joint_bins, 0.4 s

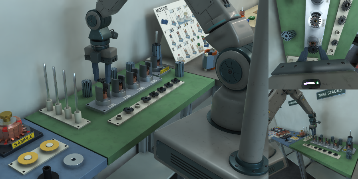R joints -1 38 12 99 -10 44 85, 579 90 893, -1 0 -100, -92 -39 1, 38. Torso joints 521. Camera -407 765 1407, 69 -58 -43, -65 -76 -1

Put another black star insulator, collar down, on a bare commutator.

129 129 129 127 127 128 128 74 128
